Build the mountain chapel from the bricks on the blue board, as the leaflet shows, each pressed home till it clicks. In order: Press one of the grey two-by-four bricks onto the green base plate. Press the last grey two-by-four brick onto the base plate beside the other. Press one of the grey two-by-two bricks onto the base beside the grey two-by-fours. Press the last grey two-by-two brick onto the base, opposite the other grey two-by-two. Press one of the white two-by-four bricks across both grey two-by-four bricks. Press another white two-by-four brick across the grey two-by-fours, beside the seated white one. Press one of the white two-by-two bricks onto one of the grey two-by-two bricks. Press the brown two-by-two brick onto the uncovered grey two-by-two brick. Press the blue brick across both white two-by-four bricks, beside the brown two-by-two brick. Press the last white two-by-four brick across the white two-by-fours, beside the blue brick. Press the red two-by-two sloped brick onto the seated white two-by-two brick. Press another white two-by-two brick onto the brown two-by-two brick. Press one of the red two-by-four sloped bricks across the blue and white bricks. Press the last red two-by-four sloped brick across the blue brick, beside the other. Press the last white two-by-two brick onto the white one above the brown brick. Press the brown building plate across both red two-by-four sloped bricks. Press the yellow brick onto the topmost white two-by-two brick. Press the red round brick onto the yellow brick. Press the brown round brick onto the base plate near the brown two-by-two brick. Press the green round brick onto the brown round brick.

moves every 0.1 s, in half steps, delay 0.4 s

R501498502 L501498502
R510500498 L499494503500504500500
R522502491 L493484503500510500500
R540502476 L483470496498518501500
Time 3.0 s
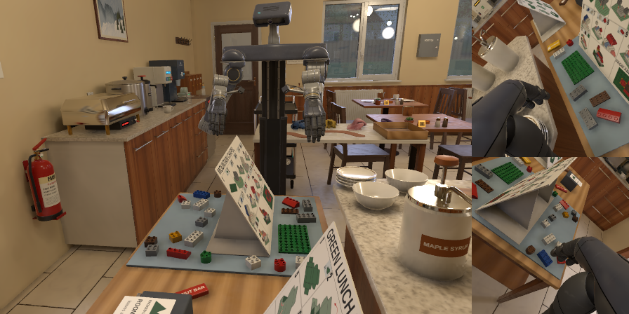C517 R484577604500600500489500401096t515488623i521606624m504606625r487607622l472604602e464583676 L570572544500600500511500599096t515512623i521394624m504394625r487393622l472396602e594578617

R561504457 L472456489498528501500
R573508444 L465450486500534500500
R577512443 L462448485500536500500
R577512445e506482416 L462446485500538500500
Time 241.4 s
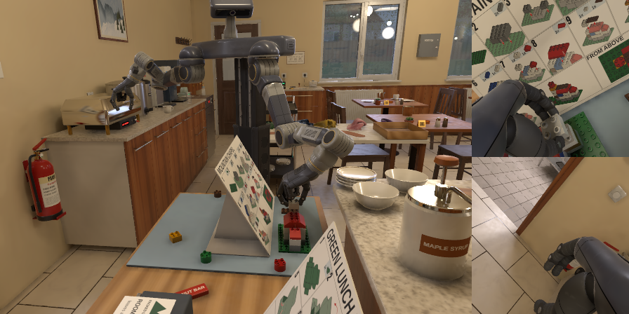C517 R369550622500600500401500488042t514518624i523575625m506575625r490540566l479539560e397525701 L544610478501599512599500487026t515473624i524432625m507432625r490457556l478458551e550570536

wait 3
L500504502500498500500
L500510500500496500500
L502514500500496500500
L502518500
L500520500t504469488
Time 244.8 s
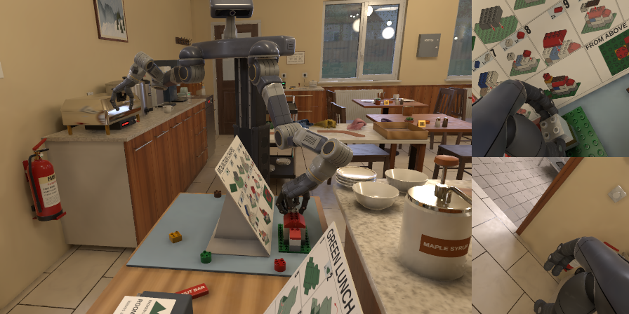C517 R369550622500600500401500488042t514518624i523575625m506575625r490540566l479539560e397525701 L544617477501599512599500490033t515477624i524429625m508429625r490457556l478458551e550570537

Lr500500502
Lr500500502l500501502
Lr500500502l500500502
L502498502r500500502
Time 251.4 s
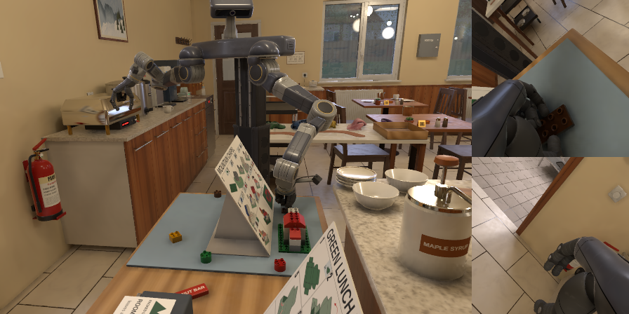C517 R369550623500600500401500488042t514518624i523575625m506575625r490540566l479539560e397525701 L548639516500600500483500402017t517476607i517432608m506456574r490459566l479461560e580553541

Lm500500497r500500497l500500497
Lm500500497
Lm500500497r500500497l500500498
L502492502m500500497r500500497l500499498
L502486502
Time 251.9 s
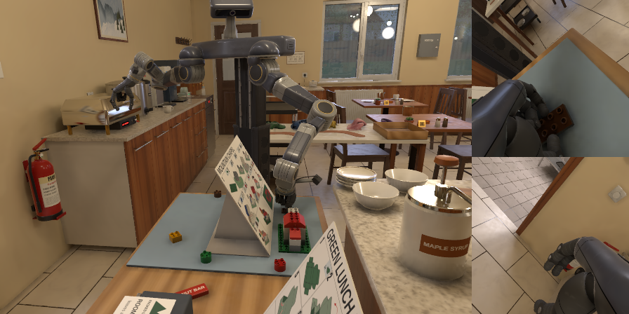C517 R369550623500600500401500488042t514518624i523575625m506575625r490540566l479539560e397525701 L548639516500600500483500402016t517475606i517432607m506456571r490459563l479461556e580553541

L502482500i500505499m500499498r500499498
L500478500500498500500t500498499m500499498l500499499
L500462500500488500500
L500446500500476500500r500499499e521480509
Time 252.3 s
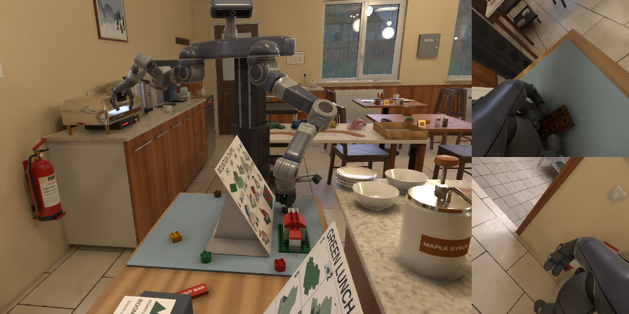C517 R369550623500600500401500488042t514518624i523575625m506575625r490540566l479539560e397525701 L548638516500600500483500402015t517475606i518432607m506456567r490460559l479460554e581553542

L501444496500468500500e524470504
L500450490502466500500e519466497
L497456479502464502500e511476496
L497464467500464502500
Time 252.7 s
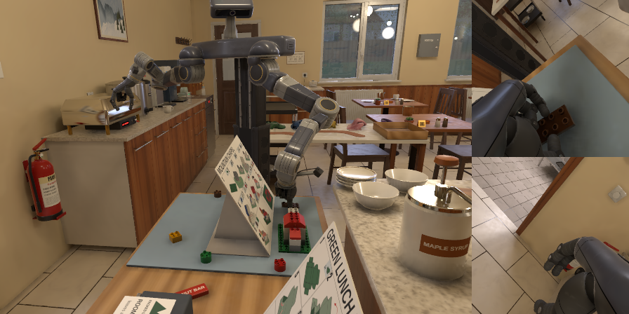C517 R369550622500600500401500488042t514518624i523575625m506575625r490540566l479539560e397525701 L548632515500600500489500401016t517475606i517432608m506455565r490459558l478459552e583551543

L496474461500464500500
L495480457500464500500
L495484455500464500500
L495484455500464500500
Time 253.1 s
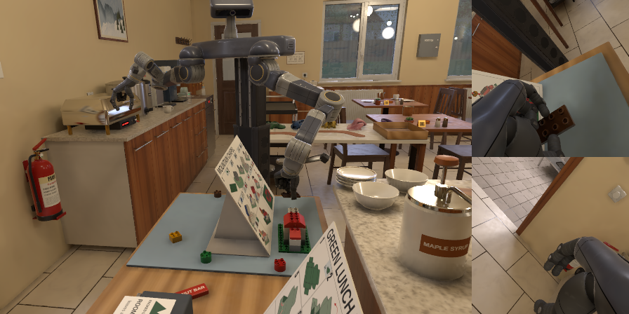C517 R369550623500600500401500488042t514518624i523575625m506575625r490540566l479539560e397525701 L548620511500600500519500402016t517475606i517432608m506455564r490458557l478459552e587544543

L495484455500464500500
L495486455498464500500e491494482
L493488454498464500500
L496488453498464500500
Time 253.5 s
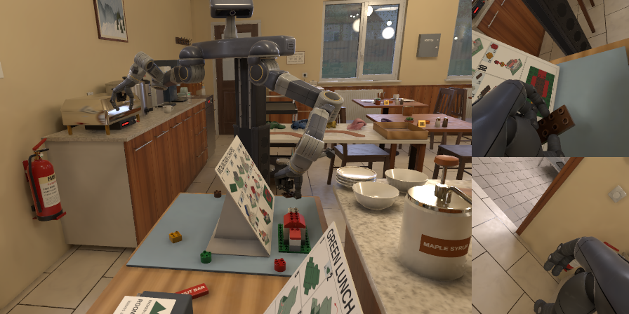C517 R369550622500600500401500488042t514518624i523575625m506575625r490540566l479539560e397525701 L547617502500600501543501410016t517475606i517432608m506455564r490458557l478459552e586544541

L496488453500464500500
L496488453500464500500
L494490452498464500500
L494492452498464500500
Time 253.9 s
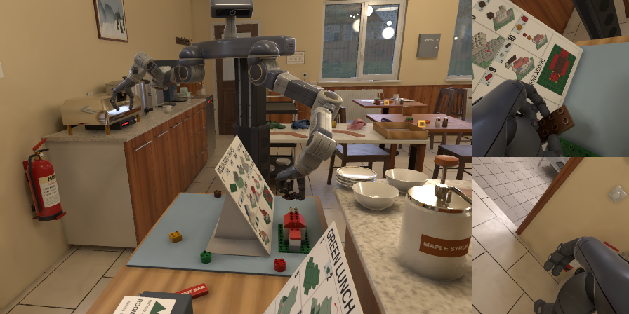C517 R369550622500600500401500488042t514518624i523575625m506575625r490540566l479539560e397525701 L545614491500600501566500425016t517475606i517432608m506455564r490458557l478459552e583544537

L494492452498466500500
L496492453498464500500
L495496455500464500500
L495502457500466500500
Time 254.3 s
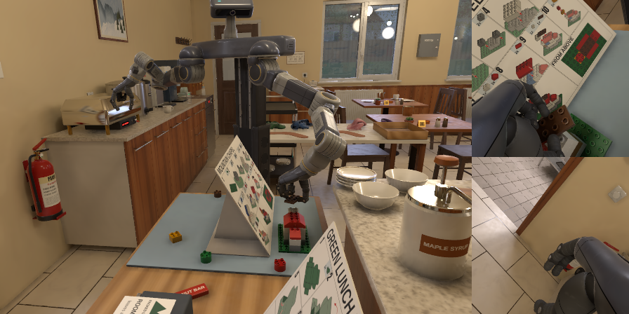C517 R369550622500600500401500488042t514518624i523575625m506575625r490540566l479539560e397525701 L544611478500600501586500449016t517475606i517432608m506455564r490458557l478459552e579544533

L495512467498472500500
L497520481498476500500
L499518494498484500500
L502510500498490500500
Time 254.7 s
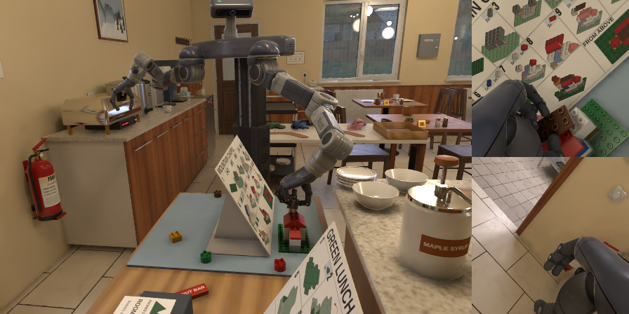C517 R369550622500600500401500488042t514518624i523575625m506575625r490540566l479539560e397525701 L542611469500600501596500471016t517475606i517432608m506455564r490458557l478459552e577544531

L502504502
hold
hold
L502502500500502500500
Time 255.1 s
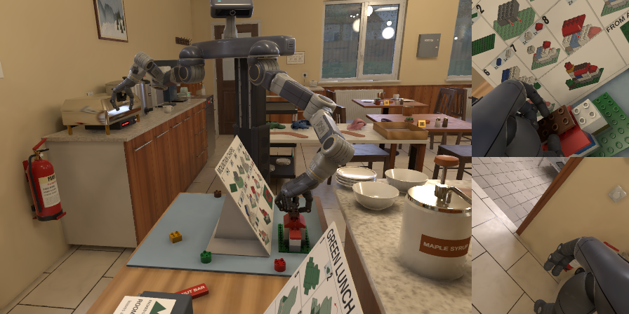C517 R369550622500600500401500488042t514518624i523575625m506575625r490540566l479539560e397525701 L542614465500600500599500486016t517475606i517432608m506455564r490458557l478459552e575546530

L504504499500504500500
L502504500
L502506502
L502506502
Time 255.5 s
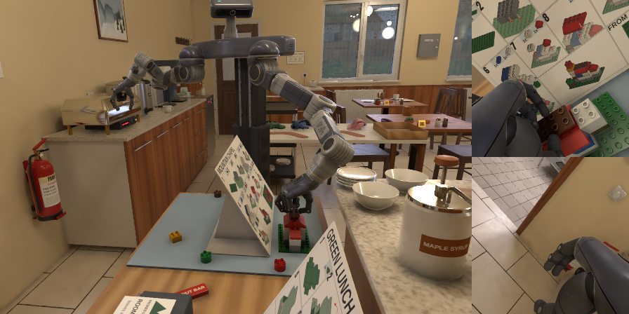C517 R369550622500600500401500488042t514518624i523575625m506575625r490540566l479539560e397525701 L542615465500600500599500487016t517475606i517432608m506455564r490458557l478459552e576546531

L502504502
L500504502
L500504502
hold
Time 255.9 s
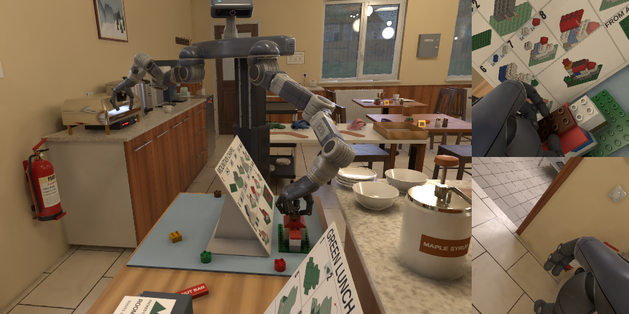C517 R369550622500600500401500488042t514518624i523575625m506575625r490540566l479539560e397525701 L543617465500600500599500486016t517475606i517432608m506455564r490458557l478459552e574547530

hold
Lt500499500i501503499
Lt501500500i500501500
Lt500502500i500498500
Lt499503500i499497500
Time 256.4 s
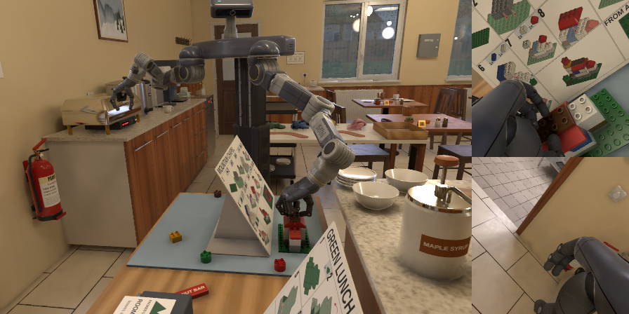C517 R369550622500600500401500488042t514518624i523575625m506575625r490540566l479539560e397525701 L542617465500600500599500486016t518475607i517432608m506455564r490458557l478459552e574547530

Lt499505501i499496500
Lt499504500i499496500
Lt500502500m500501504r500501502l500501502
Lm500500506r500501504l501502503
L502492500m500501507l501503503
L502478500m500500505l501501504
L500476502t500491500i501509500m500500504r500501505l500500505
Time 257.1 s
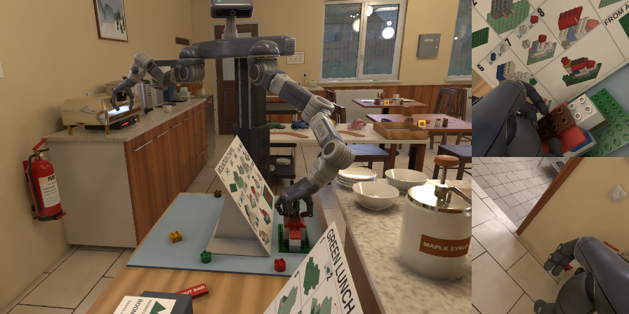C517 R369550622500600500401500488042t514518624i523575625m506575625r490540566l479539560e397525701 L542618465500600500599500486023t517480607i517428608m506455564r490458557l478459552e574547530

L500486502i500504500
L502496502500500502500t500492497i501507497m500500499r500500502l500499501
Lt501498500i501505500m500500501r500500501l500500501
Lt501495500
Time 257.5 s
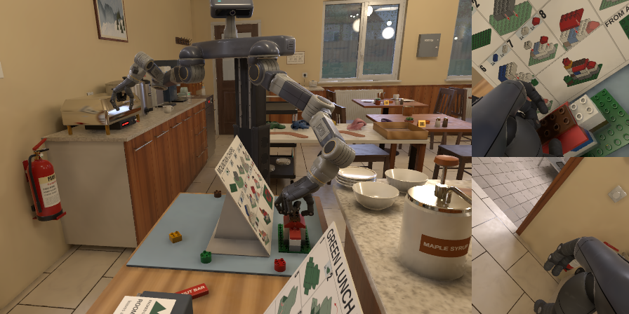C517 R369550622500600500401500488042t514518624i523575625m506575625r490540566l479539560e397525701 L543616464500600500599500486024t517480607i516427608m506456572r490459561l479462556e574546530

Lt500497501i500504501
Lt500499500i500503500
Lt500499500
Lt501499498i501505498m500500499l500500499
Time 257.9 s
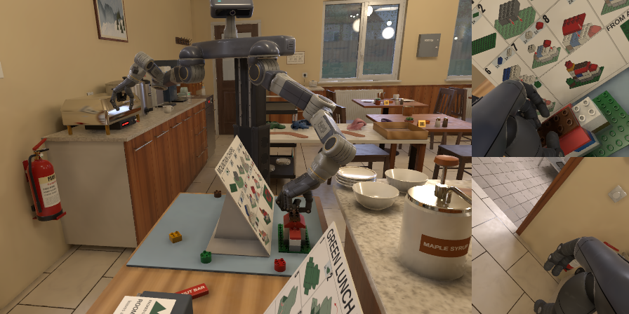C517 R369550622500600500401500488042t514518624i523575625m506575625r490540566l479539560e397525701 L543614464499600500599500486010t517471606i518435607m506456573r490460565l479461560e575546530

Lt501491496i502510495m500500497r500500498l501500497
L499502504t500499500i500501500m500501500r499500500l500500499
L499508504i499496502m500500501r500500501
L499516504l500500501
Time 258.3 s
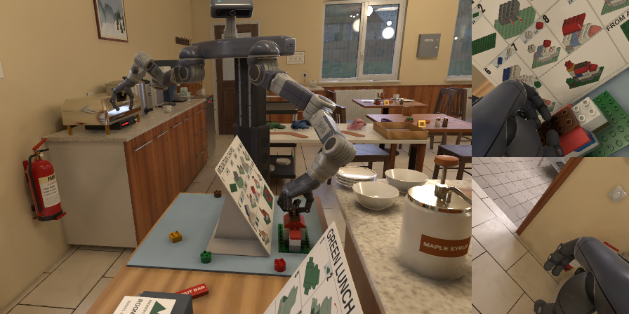C517 R369550622500600500401500488042t514518624i523575625m506575625r490540566l479539560e397525701 L543614464499600500599501486005t518468606i518439608m506456574r490460566l478461560e575546530

L499524504e493502495
L501532504t499502502
L502538502i499496503
L502540502t499503503
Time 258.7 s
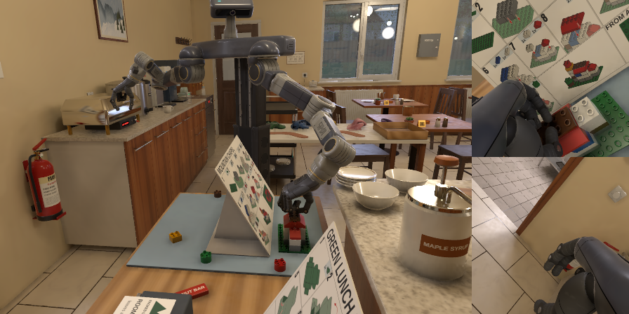C517 R369550622500600500401500488042t514518624i523575625m506575625r490540566l479539560e397525701 L542615465499600500599501486001t518465605i518441607m506457574r490460566l478461559e575547531

L501538504t499503504i498495505
L501528504t499507505i498491506
L501512504t499508506i498490507
L501496504t499509506i497489508
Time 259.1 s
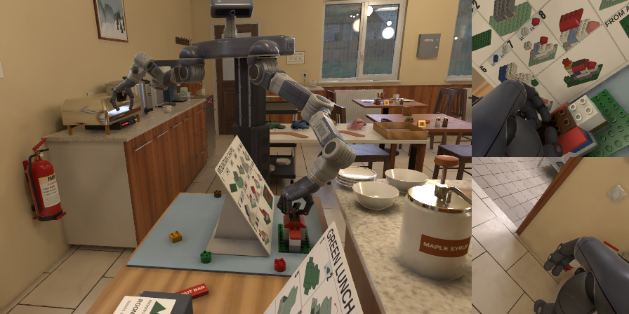C517 R369550623500600500401500488042t514518624i523575625m506575625r490540566l479539560e397524701 L542617465499600499599501486002t518465603i519441604m506456574r490460566l479461559e573546529

L504480503t500509505i498490506
L504474501i500499500
L502482502t500500499i501504497
Lt500496498i501505497
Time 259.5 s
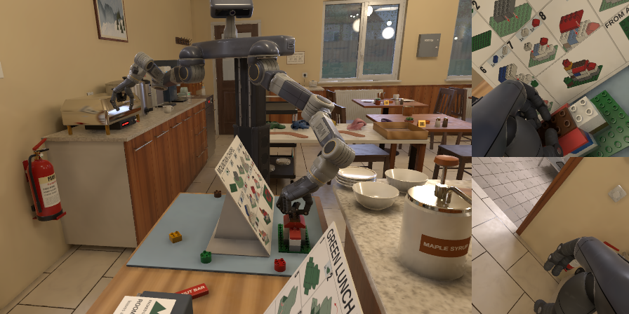C517 R369551623500600500401500488042t514518624i523575625m506575625r490540566l479539560e397525701 L542616465500600500599501486009t517469606i517434610m506456574r490460566l479461559e574546530

Lt500495497
Li500502499
L500496502
L502490502
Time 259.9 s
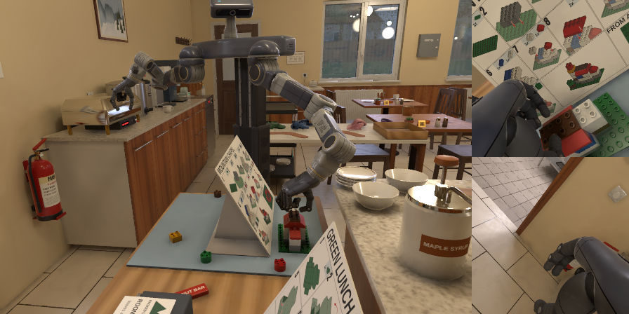C517 R369550622500600500401500488042t514518624i523575625m506575625r490540566l479539560e397524701 L542613465500600500599500486015t517474609i517433609m506456574r490460566l479461559e576546531

L502482502
L502476502
L502476502
L500484502
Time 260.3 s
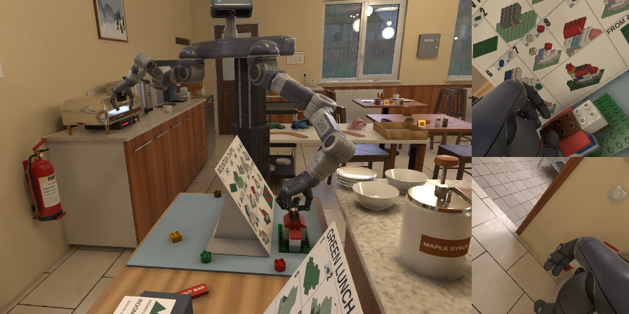C517 R369550622500600500401500488042t514518624i523575625m506575625r490540566l479539560e397524701 L542612465500600500599500486009t517470606i517435608m506456574r490460566l479461559e576545531

L500492500
hold
L500498502
hold
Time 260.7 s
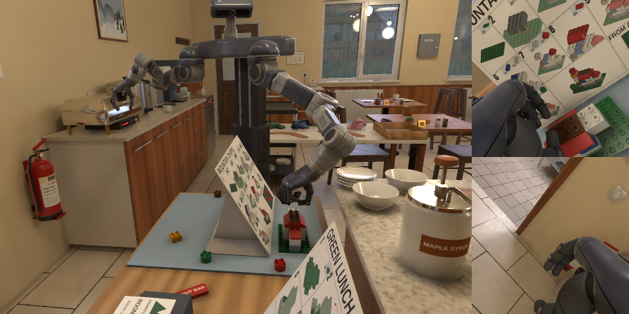C517 R369550623500600500401500488042t514518624i523575625m506575625r490540566l479539560e397524701 L542608465499600500599500486009t517470606i518436608m506456574r490460566l479461559e577544532

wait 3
Lt501503504i500497505m500500504
Lt501514514i499484515m499495523
Lt500529518i500470517m498472544
Lt500535513i506465510m499448545
Lt499528503i505479502m499445527
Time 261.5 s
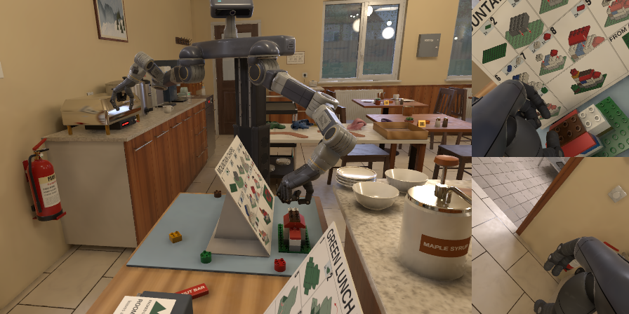C517 R369550622500600500401500488042t514518624i523575625m506575625r490540566l479539560e397524701 L542607465499600500599501486009t517470606i517435608m506456574r490460566l479461559e578544532

Lt497515499i506491499m502466507
Lt497506498i503497499m502483499
Lm502493499
hold
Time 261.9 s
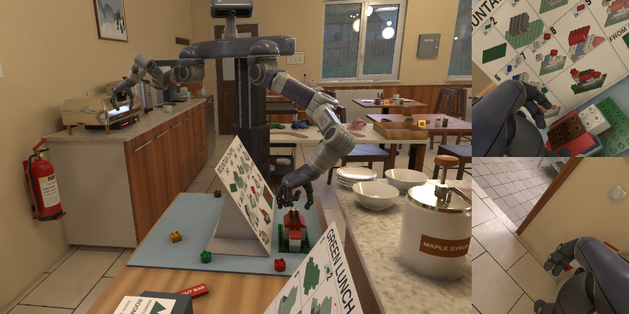C517 R369550622500600500401500488042t514518624i523575625m506575625r490540566l479539560e397524701 L542607465499600500599501486063t518497625i518405626m504432618r490460566l479461559e578544532

Lt500497501i500501500m500503500
L502486502500496500500t500484501i500509500m500512500e510490502
L500470502500490500500t500483501i500511500m500513500
L495446505500482500500t500486500m500513500
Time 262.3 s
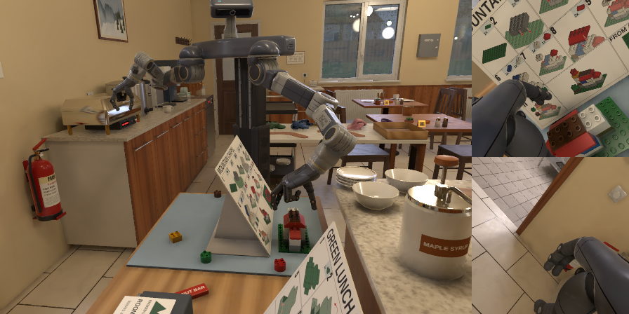C517 R369550622500600500401500488042t514518624i523575625m506575625r490540566l479539560e397524701 L542607465499600500599501486096t515511623i524397625m506395625r490460566l479461559e578544532

L490424509500472500500t500487500i500509499m500513500
L482414511500466500500t500493500i500512500m500512500e539478533
L473414514500464500500t500492500i500512500m500511500e536474530
L463418516500464502500t500495500i500505500m500505500e530476527
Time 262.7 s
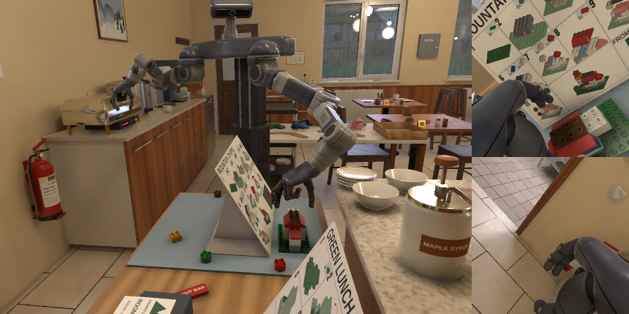C517 R369550622500600500401500488042t514518624i523575625m506575625r490540566l479539560e397525701 L542605465500600500599500490079t515499624i524406626m506404625r490460566l479461559e580542532

L454422519502464502500i500505500m500504500e525476522
L447430524502462500500t500499500i500501500m500501500e520474515
L439434525502462500500t501492499i500506499m500505499r500499498l500499499e515470508
L433442526502464502500t500499500i500501500m500501500r499500500l500500501e509466497
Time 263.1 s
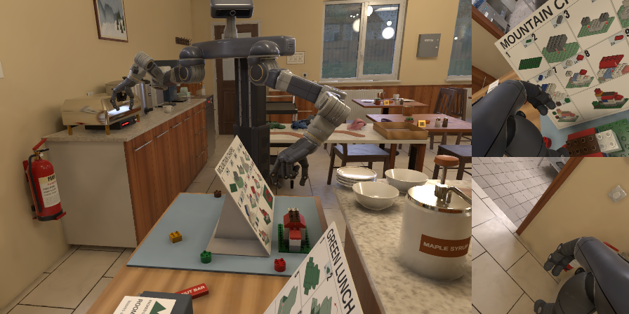C517 R369550623500600500401500488042t514518624i523575625m506575625r490540566l479539560e397525701 L537585467500600500599500517052t515487624i524420625m506420625r490460566l479461559e589537541

L429450525502464502500l500500501
L421458522502464500500r500500501
L416466517500464500500
L413480512500462502500
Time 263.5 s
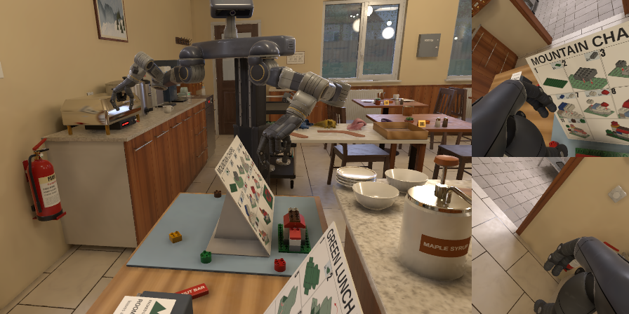C517 R369550622500600500401500488042t514518624i523575625m506575625r490540566l479539560e397525701 L525569472500600501590500544042t515481624i524424625m506424625r490460565l478461559e593530543

L412492508502462502500e457460442
L410504504502464500500e442468434
L411516502500464500500e428482432
L413524502500462500500
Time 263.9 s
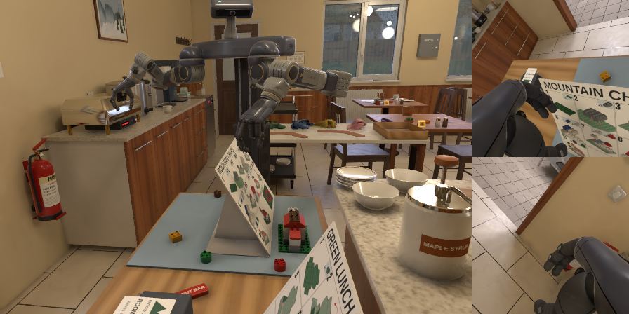C517 R369550623500600500401500488042t514518624i523575625m506575625r490540566l479539560e397525701 L509562475500600501577500564045t515483624i524423625m506423625r490460566l478461560e591523538

L417530501500462500500
L419538499500462500500
L423546498500462500500
L429554499498464500500
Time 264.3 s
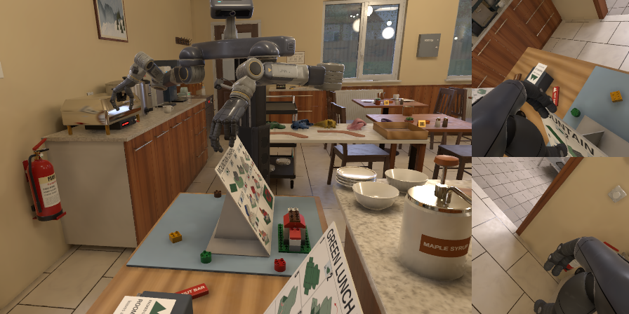C517 R369550623500600500401500488042t514518624i523575625m506575625r490540566l479539560e397525701 L489563476500600501556499583045t515483624i524423625m506423625r490460566l478461560e579517524

L438562498498464500500
L446568497498464500500e407534485
L454574499500464500500e410536493
L460580498500464500500e417540501
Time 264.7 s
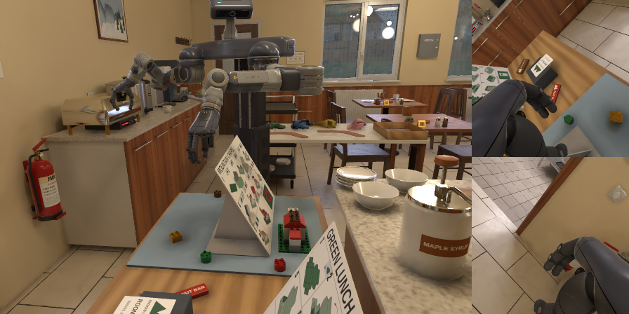C517 R369550623500600500401500488042t514518624i523575625m506575625r490540566l479539560e397525701 L471571475500600502531499595045t515483624i524423625m506423625r490460566l478461560e558519512

L468584497498464500500e420544507
L474586496498464500500e425546514
L480588497498464500500e428546521
L484588497498464500500e429544525
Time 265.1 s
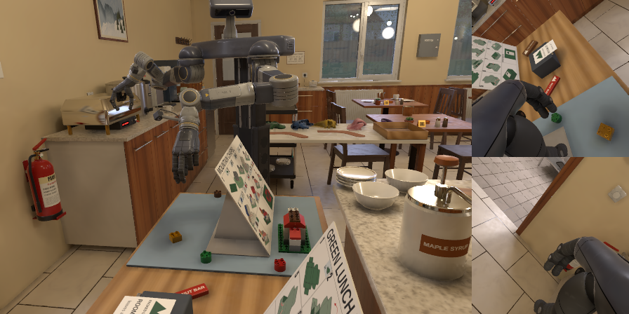C517 R369550623500600500401500488042t514518624i523575625m506575625r490540566l479539560e397524701 L458586474500600501503499600045t515483624i524423625m506423625r490460566l478461560e538527508

L488584498498464500500e430544531
L494576501500468500500e438538532
L498564502500474500500e448528530
L502544500498482502500e462520522
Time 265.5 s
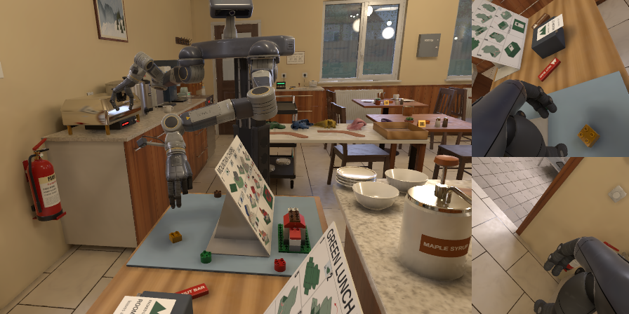C517 R369550623500600500401500488042t514518624i523575625m506575625r490540566l479539560e397525701 L451606473500600501476499597045t515483624i524423625m506423625r490460566l478461560e521537511

L502526500498490502500
L502512500500494500500
hold
hold
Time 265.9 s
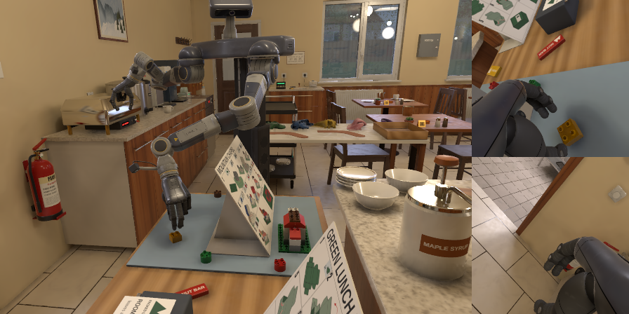C517 R369550623500600500401500488042t514518624i523575625m506575625r490540566l479539560e397525701 L449623473501600500453500588045t515483624i524423625m506423625r490460566l478461560e507545517

L504512499
L507526497500500502500t500497500i500503500m500503500
L504526499t501493500r500500499l501500499
L502518498t500497500i500503500r499500500l501500500
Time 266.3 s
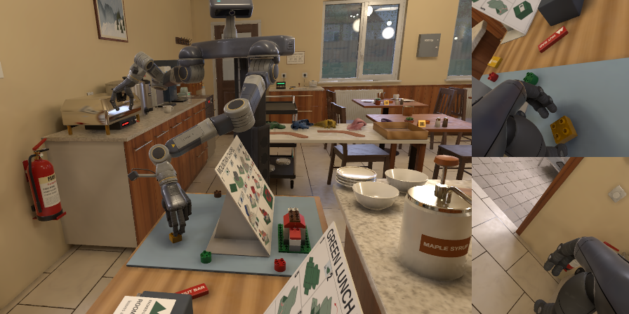C517 R369550623500600500401500488042t514518624i523575625m506575625r490540566l479539560e398525701 L449627473501600500448500585045t515483624i524423625m506423625r490460566l478461560e504547520

L504512501t500491500i500510500m500509500
L504506501t500490500i500512500m500511500
L502502500t500490500i500512500m500512500
Lt501494499i499502499m500501499r501500499l500500499
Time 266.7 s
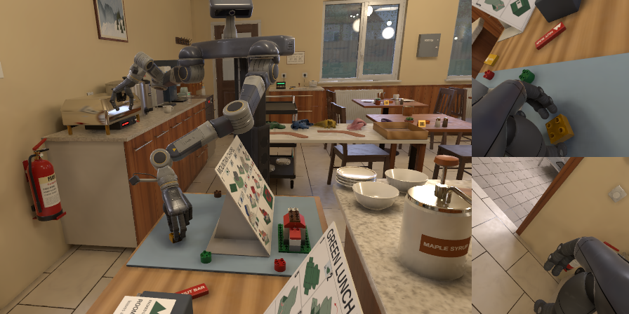C517 R369550623500600500401500488042t514518624i523575625m506575625r490540566l479539560e397525701 L449632472500600500448500585039t515479624i524425625m506426625r490460566l479461559e503549522

Lt502481494i499507497m499506496r501500497l500500498
Lt503470488i498512495m499511494l501500497
L502496500t503470488i498515495m499513494r500500497
L502482498t503469488i498518495m500516494r500500497l501499497
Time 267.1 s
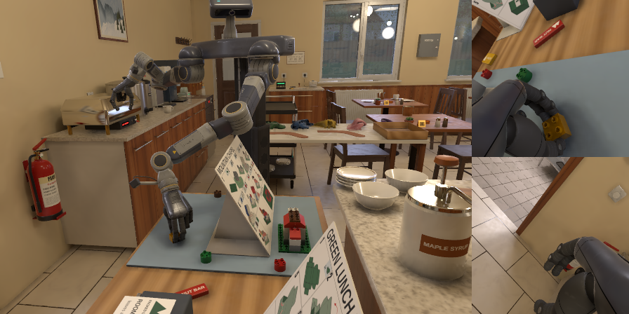C517 R369550623500600500401500488042t514518624i523575625m506575625r490540566l479539560e398525701 L450633472500600500448500585028t515475625i524433626m506433626r489460566l479461560e502549522

L503462494498504500500
L506442479500516500500r500500497l500500498
L509430459500528500500r500500497l500500498e544462465
L509428445500536500500e546458465
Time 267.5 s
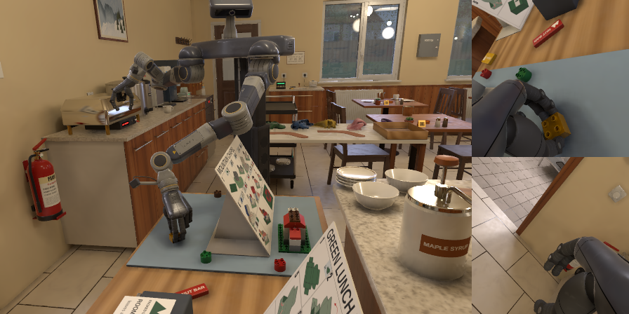C517 R369551623500600500401500488042t514518624i523575625m506575625r490540566l479539560e397525701 L449633472500600500448500585026t515473624i524432625m506432625r490460563l479461557e502549522

L512430439500538500500t504469488r500499497l500499498e545462471
L514432437500536502500e547464475
L517432436500536502500
L520436436500538500500r499499499l500499499
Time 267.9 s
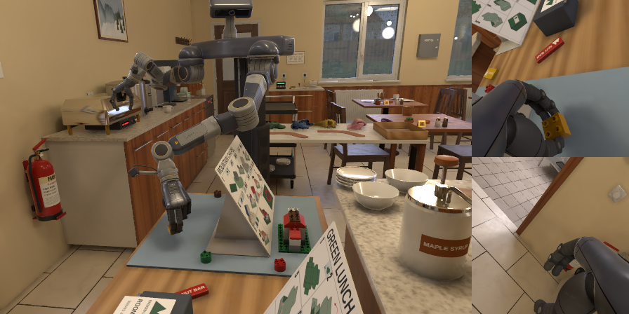C517 R369550623500600500401500488042t514518624i523575625m506575625r490540566l479539560e398525701 L450620466500600499462501592026t515473624i524433626m507432625r491460559l479460554e512542514

L527436435500538500500
L535440437500536500500
L543444438498536502500r500499499l500499499e542474491
L552448444498536502500
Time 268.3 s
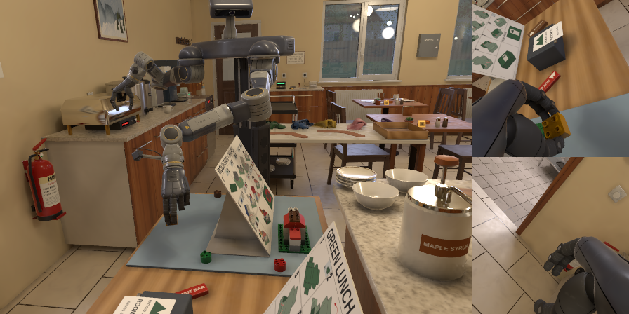C517 R369550623500600500401500488042t514518624i523575625m506575625r490540566l479539560e397525701 L452607453500600500485500599026t515473624i524433626m507432625r491459557l479460552e520536511

L563452449500538500500
L574462459500538500500
L584472467498538500500
L590484482498538500500e567506513
